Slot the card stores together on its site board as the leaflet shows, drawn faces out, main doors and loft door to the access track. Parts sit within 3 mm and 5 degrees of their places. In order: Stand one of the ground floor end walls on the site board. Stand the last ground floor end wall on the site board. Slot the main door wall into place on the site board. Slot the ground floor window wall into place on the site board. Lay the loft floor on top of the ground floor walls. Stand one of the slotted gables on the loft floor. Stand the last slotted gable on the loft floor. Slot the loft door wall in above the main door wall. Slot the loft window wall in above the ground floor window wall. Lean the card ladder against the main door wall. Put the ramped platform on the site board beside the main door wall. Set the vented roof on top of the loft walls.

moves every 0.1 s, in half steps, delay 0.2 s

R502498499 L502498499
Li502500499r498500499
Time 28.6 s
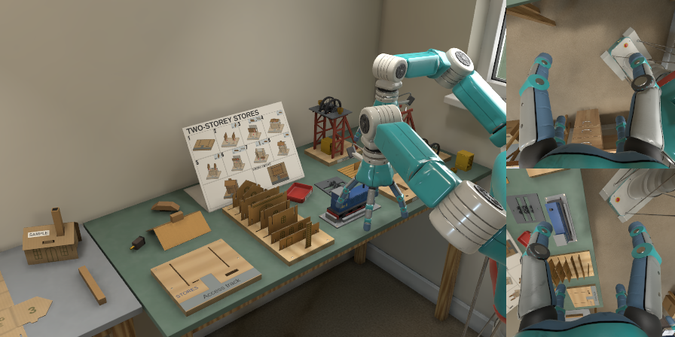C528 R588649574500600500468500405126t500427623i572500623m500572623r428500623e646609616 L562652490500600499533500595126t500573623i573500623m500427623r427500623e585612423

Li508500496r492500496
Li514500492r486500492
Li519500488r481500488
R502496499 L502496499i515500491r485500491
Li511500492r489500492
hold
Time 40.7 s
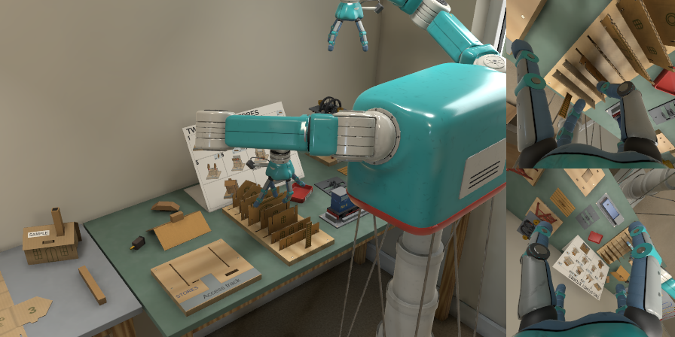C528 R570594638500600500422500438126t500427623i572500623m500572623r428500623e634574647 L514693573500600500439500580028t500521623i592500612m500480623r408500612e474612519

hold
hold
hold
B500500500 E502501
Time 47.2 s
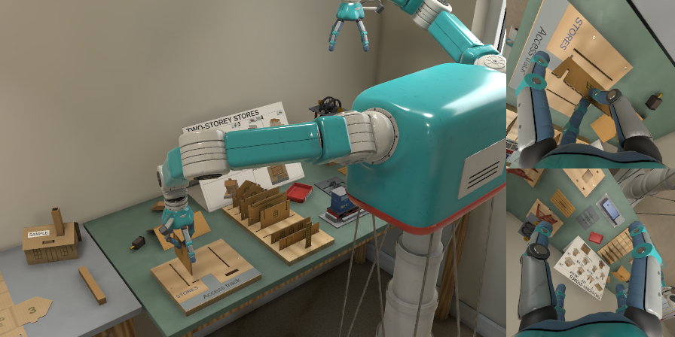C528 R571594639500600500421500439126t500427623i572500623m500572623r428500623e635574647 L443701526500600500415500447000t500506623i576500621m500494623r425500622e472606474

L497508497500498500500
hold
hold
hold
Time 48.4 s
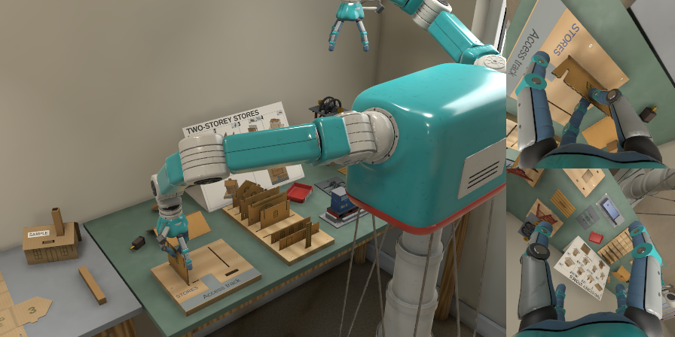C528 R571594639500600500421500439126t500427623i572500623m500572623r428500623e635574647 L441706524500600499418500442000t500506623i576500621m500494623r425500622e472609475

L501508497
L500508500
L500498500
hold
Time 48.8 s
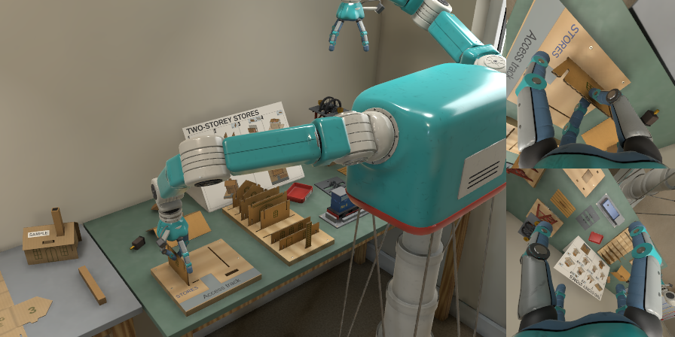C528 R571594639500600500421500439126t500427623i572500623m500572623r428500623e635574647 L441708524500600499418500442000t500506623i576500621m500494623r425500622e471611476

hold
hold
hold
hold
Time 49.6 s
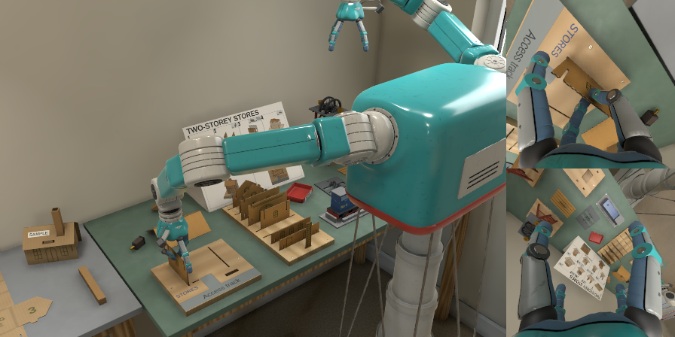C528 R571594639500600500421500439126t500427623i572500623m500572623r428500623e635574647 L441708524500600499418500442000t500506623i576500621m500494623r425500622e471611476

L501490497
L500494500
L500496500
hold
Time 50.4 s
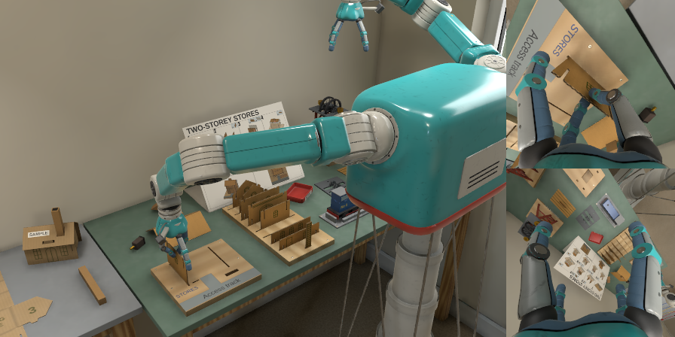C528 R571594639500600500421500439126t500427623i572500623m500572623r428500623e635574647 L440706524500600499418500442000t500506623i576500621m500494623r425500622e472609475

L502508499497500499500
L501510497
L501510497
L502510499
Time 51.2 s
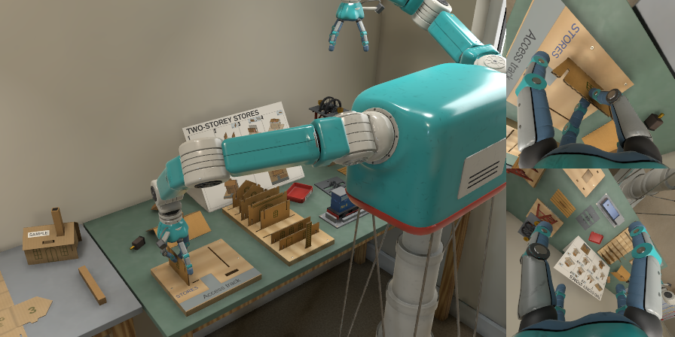C528 R571594639500600500421500439126t500427623i572500623m500572623r428500623e635574647 L441711524502600497418500443000t500506623i576500621m500494623r425500622e471612477

hold
L499498498t500493496m500509495
L499496498t500498499m500503499
Lt500501500m500499500
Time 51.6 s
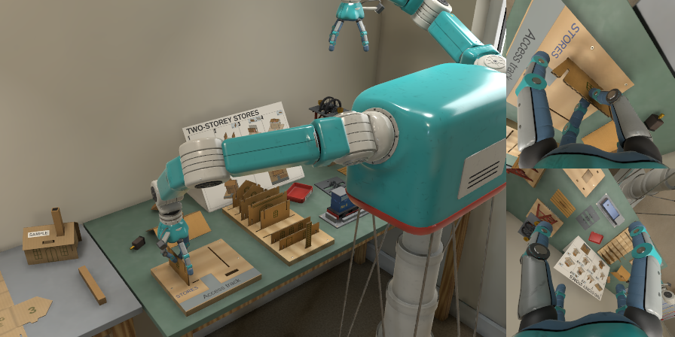C528 R571594639500600500421500439126t500427623i572500623m500572623r428500623e635574647 L441711524502600497418500442000t500506623i576500621m500494623r425500622e471613478

L500490500t500502500m500498500
L502472499t500503500m500497500
L508452504500502500500t500504500m500496500
L534446527500520500500t500509500i509500495m500491500r490500495
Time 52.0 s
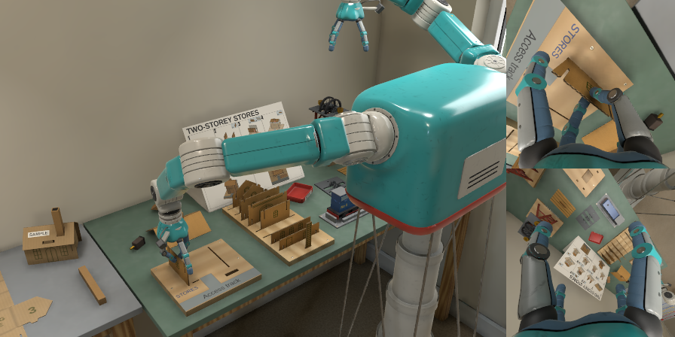C528 R571594639500600500421500439126t500427623i572500623m500572623r428500623e635574647 L441709524502600497418500442002t500508623i576500621m500492623r425500622e471612477

L564450553501540502500t500508500i514500492r486500492
L585464573501554502500r488500493
L594476581502562499500i513500492m500496500r489500493
L600488585502564499500t500501500i509500494m500498500r492500494
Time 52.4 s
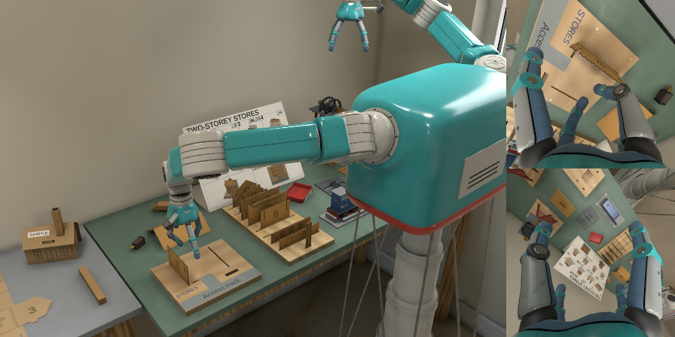C528 R571594639500600500421500439126t500427623i572500623m500572623r428500623e635574647 L450699532501600497409499460018t500516623i585500617m500485623r415500617e471607476

L602496584500564500500i506500495r493500495e491516568
L602500584500562500500e494518576
L600502585502562499500i501500499r497500497e498522583
L602504584502564499500i503500497e504526587
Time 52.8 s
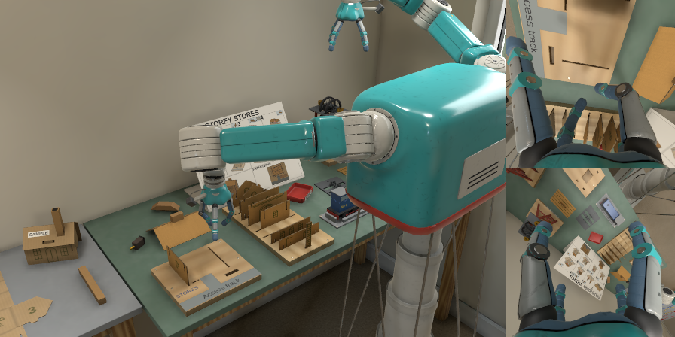C528 R571594639500600500421500439126t500427623i572500623m500572623r428500623e635574647 L471698550500600497400500506022t500517623i595500610m500482623r407500611e470608486

L601506582502564499500i503500497r498500498e511528596
L599506583502562499500i503500497r498500498e519528601
L597510582500560500500i502500498r498500498e526526603
L588508574502556499500i502500498
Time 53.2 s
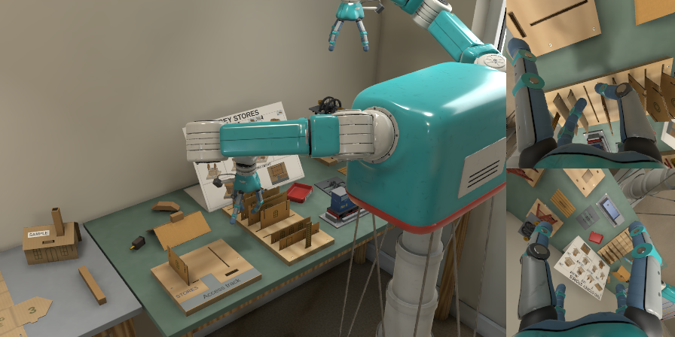C528 R571594639500600500421500439126t500427623i572500623m500572623r428500623e635574647 L492699569499600499414500551022t500517623i593500611m500482623r407500611e470613505

L575508561502548499500
L549512539502530499500i502500498r498500498
L523518518500514500500i502500498
L506516504i502500498r498500498
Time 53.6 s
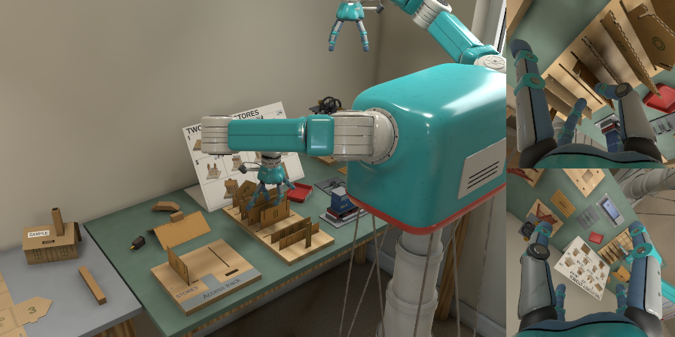C528 R571594639500600500421500439126t500427623i572500623m500572623r428500623e635574647 L508701583499600499437500577022t500517623i593500612m500482623r408500612e476619525

L502508499i504500496r496500496
L502500499503500501500
L502498499
L501498497500500500500
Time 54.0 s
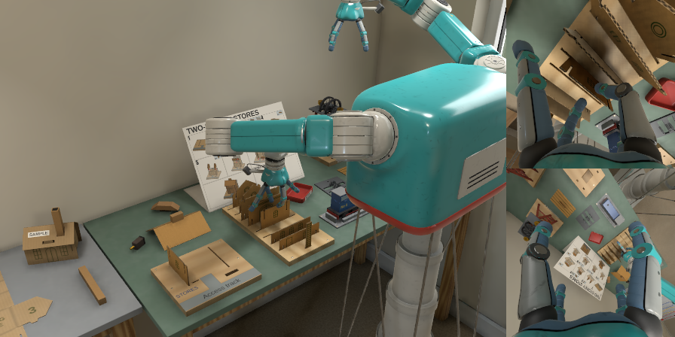C528 R571594639500600500421500439126t500427623i572500623m500572623r428500623e635574647 L511705585499600499442500581022t500517623i591500613m500482623r409500613e479621528

hold
Lt500496500m500504500
L502508499t500495500m500505500
L504518499502502499500m500505500
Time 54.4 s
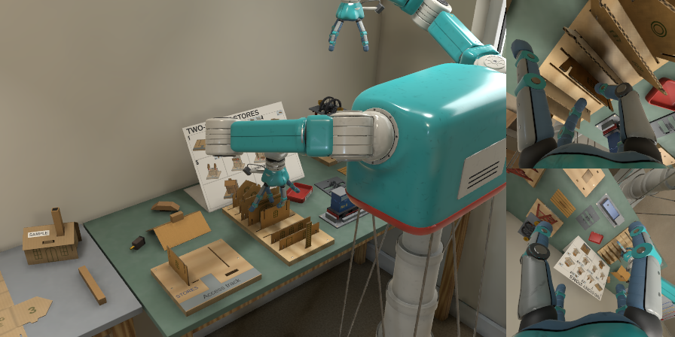C528 R571594639500600500421500439126t500427623i572500623m500572623r428500623e635574647 L511705585499600500442500581022t500517623i592500612m500482623r408500612e479621528

L503520497t500495500m500505500
L503516497500500500500t500495500m500505500
L501508497t500495500m500506500
Lt500495500m500506500
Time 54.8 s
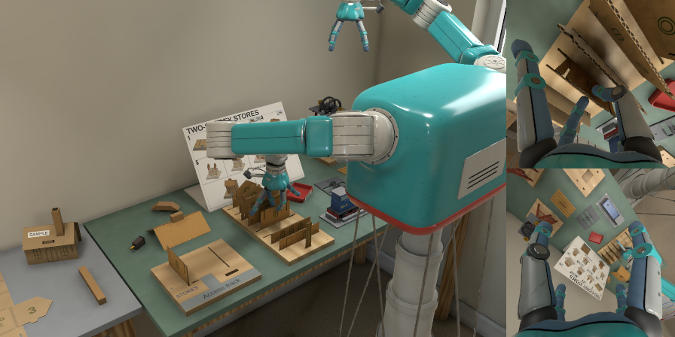C528 R571594639500600500421500439126t500427623i572500623m500572623r428500623e635574647 L511709585499600500442499582010t500511623i592500612m500488623r408500612e479624528

Lt500495500m500506499
Lt500495500m500506499
Lt500497498i504500497m500506497
Lt500495495i502500499m500511493r498500498
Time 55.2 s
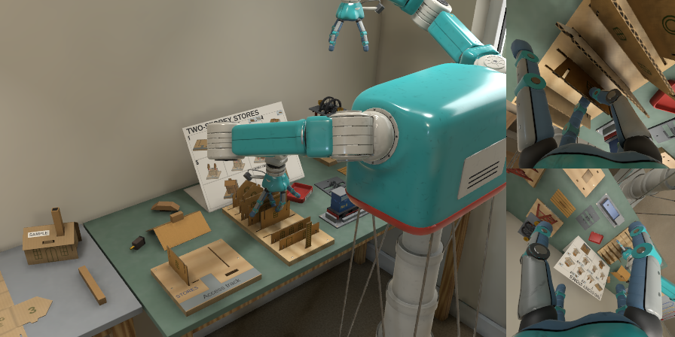C528 R571594639500600500421500439126t500427623i572500623m500572623r428500623e635574647 L511710585499600500442500582001t500507624i592500612m500492624r408500612e479624529

Lt500492494i498500502m500515490r501500501
Li494500504m500513491r504500503
L502494499t500490495i494500505m500512493r504500503
L499470498500498500500i495500504r504500503
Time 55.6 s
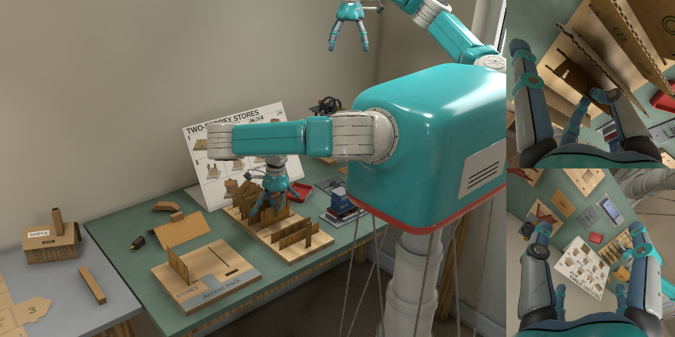C528 R571594639500600500421500439126t500427623i572500623m500572623r428500623e635574647 L511710585499600500442500582000t500506623i592500612m500495623r410500614e479624528

L492446490500490500500t500491495i494500504r504500503
L465438463500464500500i496500503m500513492
L436440435500436500500
L418444418500418500500e462450397
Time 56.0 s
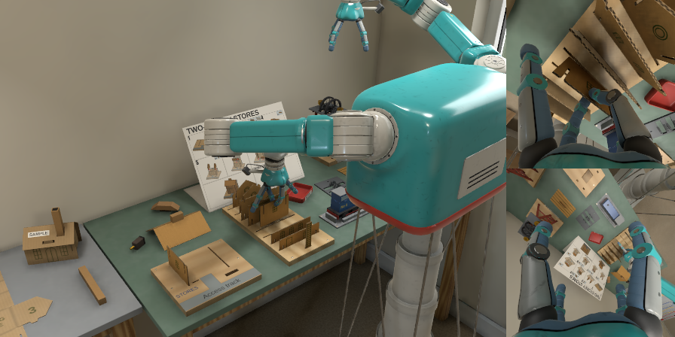C528 R571594639500600500421500439126t500427623i572500623m500572623r428500623e635574647 L510703584499600500437500578000t500506623i585500617m500494623r414500617e478621527

L413448415499412498500
L412458413499412498500
L412472413500414500500
L412498413500414500500
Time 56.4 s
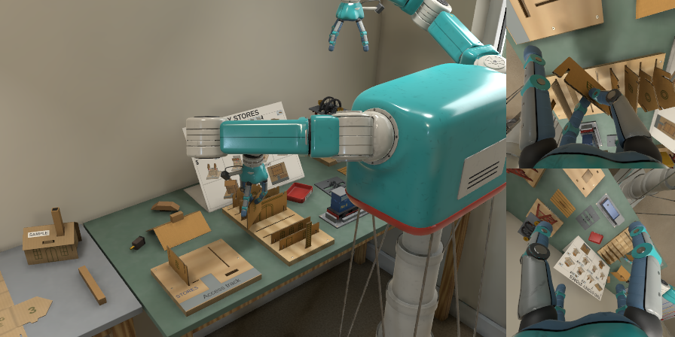C528 R571594639500600500421500439126t500427623i572500623m500572623r428500623e635574647 L492692567500600500404500529000t500506623i584500618m500494623r416500618e470611507

L416524418499414498500
L429548433499422498500
L447558448500434500500
L468552466500458500500e501514491
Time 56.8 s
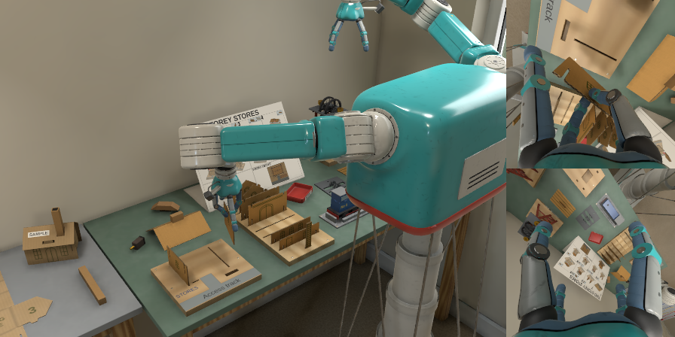C528 R571594639500600500421500439126t500427623i572500623m500572623r428500623e635574647 L474693549500600500406500466000t500506623i584500618m500494623r416500618e470607486

L487536485500480500500e500514506
L497518497
L499508498501498502500
L499502498
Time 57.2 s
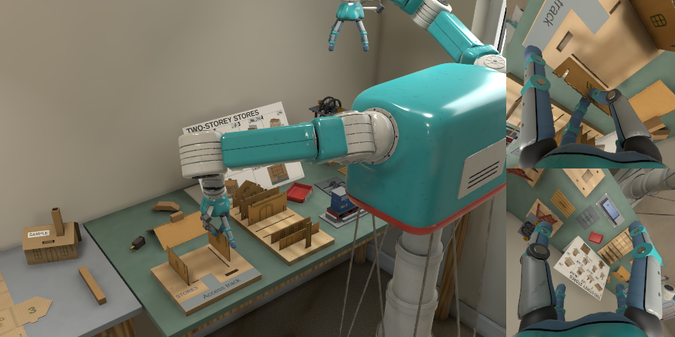C528 R571594639500600500421500439126t500427623i572500623m500572623r428500623e635574647 L468704543501600500418501442000t500506623i584500618m500494623r416500618e470610482

hold
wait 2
L500500500498500501500
L498506501
L498508501498500501500
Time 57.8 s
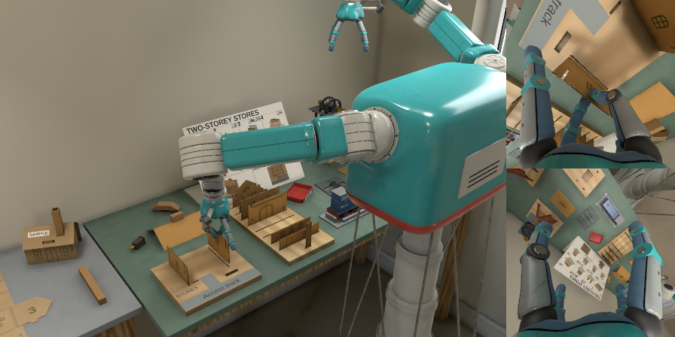C528 R571594639500600500421500439126t500427623i572500623m500572623r428500623e635574647 L468704543500600500418500442000t500506623i584500618m500494623r416500618e470611482

L499508498
L499508498
L501508497
L502508499
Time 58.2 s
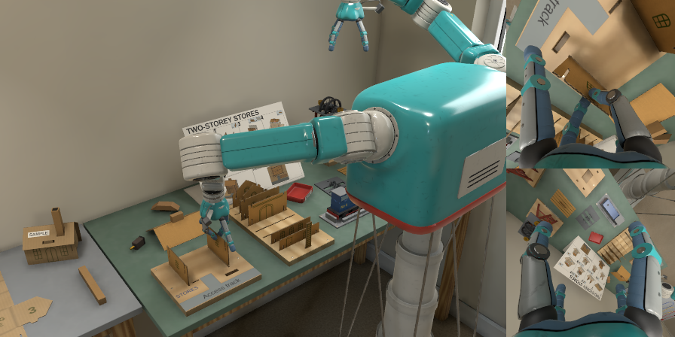C528 R571594639500600500421500439126t500427623i572500623m500572623r428500623e635574647 L467706543500600499418499442000t500506623i584500618m500494623r416500618e470612484

L502510499
L500510500
L499508498
hold
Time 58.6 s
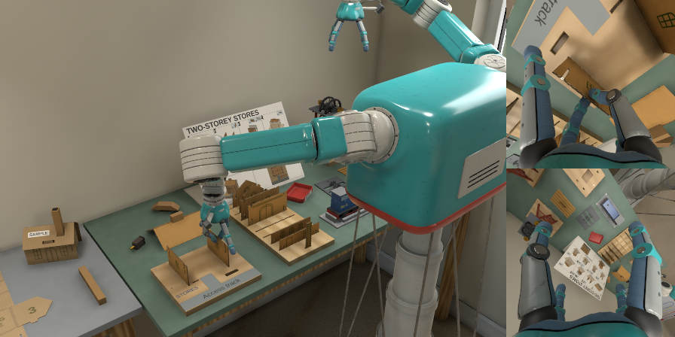C528 R571594639500600500421500439126t500427623i572500623m500572623r428500623e635574647 L467709543500600499418499442000t500506623i584500618m500494623r416500618e470614484

hold
Lt500493496m500509495
L501496497t500498499m500503499
Lt500501500m500499500
L502492499t500502500m500498500
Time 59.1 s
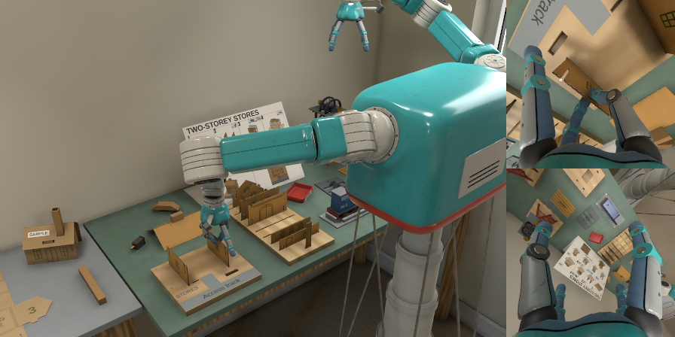C528 R571594639500600500421500439126t500427623i572500623m500572623r428500623e635574647 L467710543499600499418499442000t500506623i584500618m500494623r416500618e470615484

L502476499t500503499m500497499
L503458503500504500500t500504500m500496500
L519454525500524500500t500510500i506500496m500491500r494500496
L539462548500544500500i505500496r495500496
L557478570500562500500i509500493r491500493
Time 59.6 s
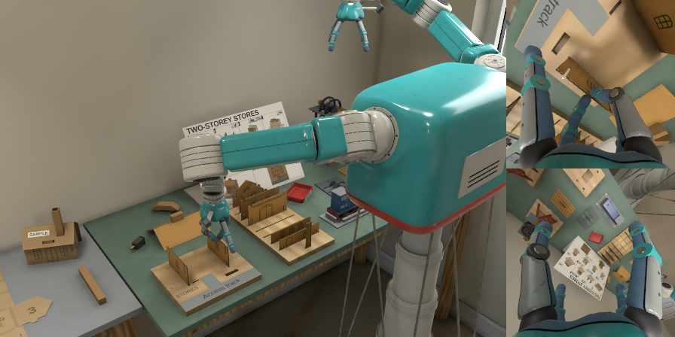C528 R571594639500600500421500439126t500427623i572500623m500572623r428500623e635574647 L467706543500600499418499443005t500509623i584500618m500491623r416500618e470612483

L562490580500572500500e498514577
L566494586500578500500m500498500r494500495e502514590
L568496585500578500500i504500497
L568496585500578500500i503500497r497500497
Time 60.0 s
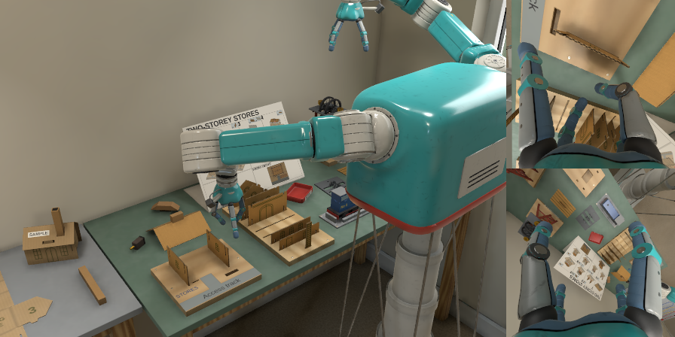C528 R571594639500600500421500439126t500427623i572500623m500572623r428500623e635574647 L478701557499600499402499481021t500518623i590500614m500483623r410500614e470613494

L569496582500578500500i503500497
L567496583501578502500i503500497
L565496582501576502500
L557494572502566499500i504500497
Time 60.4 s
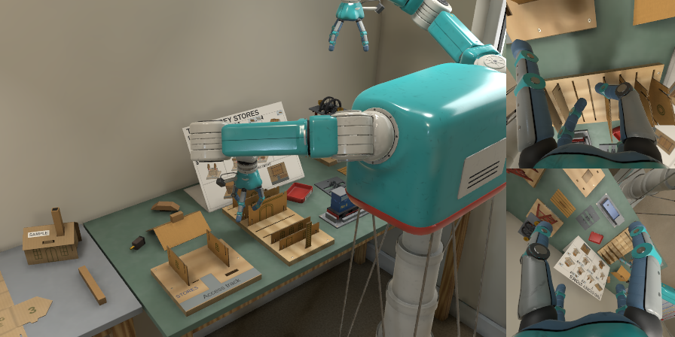C528 R571594639500600500421500439126t500427623i572500623m500572623r428500623e635574647 L492700575499600499408500538022t500518623i592500613m500482623r409500613e472616513

L549496558502554499500
L530508534500534500500
L513518515500514500500i503500497
L503514503500504500500i503500497
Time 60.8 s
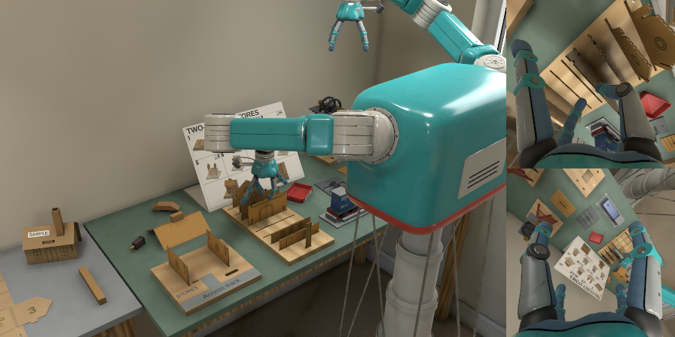C528 R571594639500600500421500439126t500427623i572500623m500572623r428500623e635574647 L503700590499600499433500575022t500518623i592500612m500482623r409500613e479619529

hold
L499500498i502500498
hold
hold
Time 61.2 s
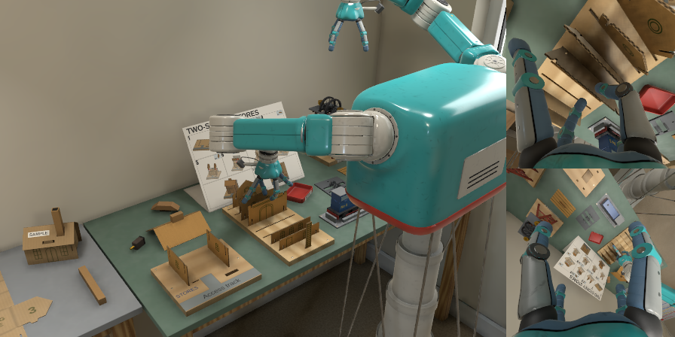C528 R571594639500600500421500439126t500427623i572500623m500572623r428500623e635574647 L506703593499600499443500582022t500518623i594500611m500482623r409500613e481621532

L501496497i502500498
L501498497t500496500i503500497m500504500r494500495
L499506498502500499500m500505500
L497516499502498499500t500496500m500505500
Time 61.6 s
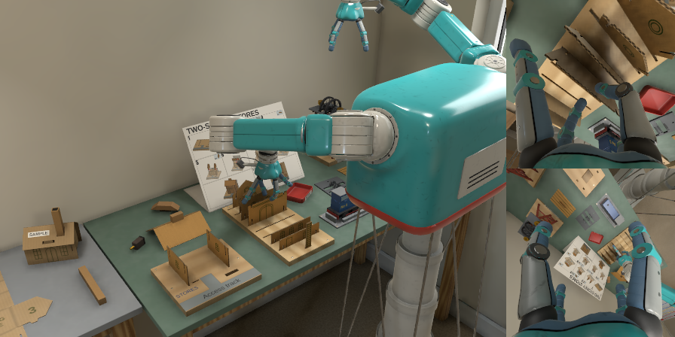C528 R571594639500600500421500439126t500427623i572500623m500572623r428500623e635574647 L506703593499600499442500582022t500518623i593500612m500482623r409500613e481621532

L499518498t500496500m500505500
L502514499t500496500m500505500r499500499
L502506499t500496500m500506500
L499502498t500496500m500506499
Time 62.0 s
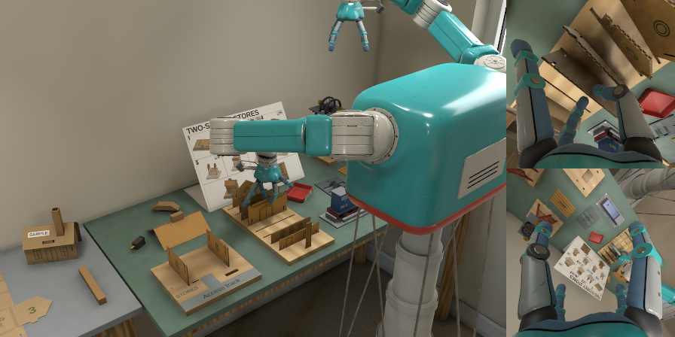C528 R571594639500600500421500439126t500427623i572500623m500572623r428500623e635574647 L505707593499600500442500581013t500513623i592500612m500487623r404500609e481623532

Lt500496500m500506499
Lt500495500m500506500
Lt500497500m500502500
Lt500497498m500505497r501500501
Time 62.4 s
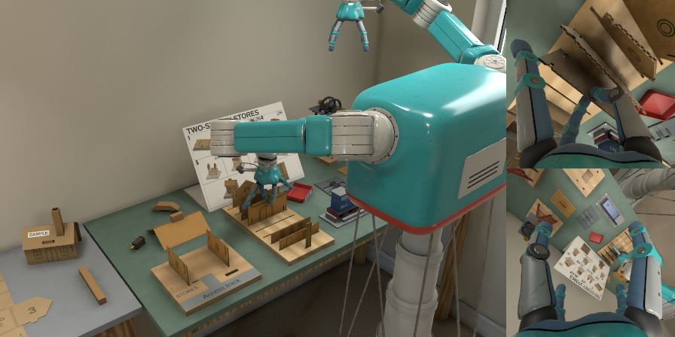C528 R571594639500600500421500439126t500427623i572500623m500572623r428500623e635574647 L505708593499600500442500581002t500508623i592500612m500493623r404500609e481624532

Lt500494495i501500499m500511492r503500503
Lt500492494i498500501m500514490r505500504
L502492499i496500503m500513492r506500505
L501472497i496500503r505500504e496482501
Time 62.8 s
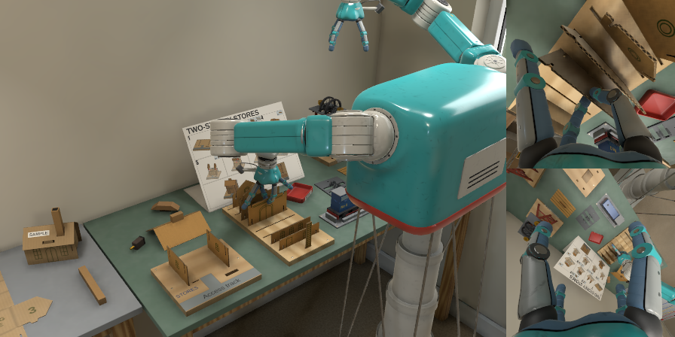C528 R571594639500600500421500439126t500427623i572500623m500572623r428500623e635574647 L505708593499600500442499581000t500507623i592500612m500495623r404500609e481624532

L497452491t500492496i498500502r505500504e489468493
L477446463i498500501r505500504e473460463
L459448434r506500504e460456429
L446450413i498500501r504500503
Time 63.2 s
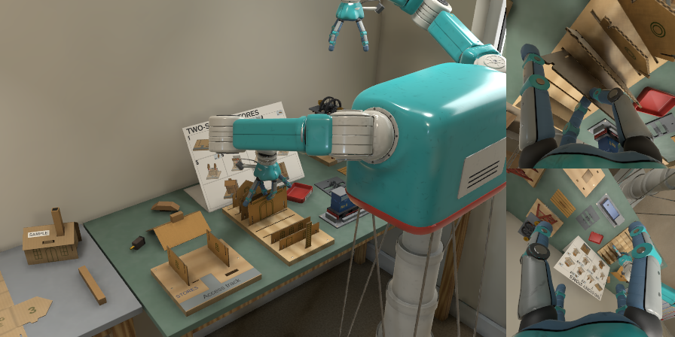C528 R571594639500600500421500439126t500427623i572500623m500572623r428500623e635574647 L505703592499600500442499581000t500507622i586500617m500495623r410500614e480620531

L442452408i495500503
L439454406499500498500
L439456406
L439460404
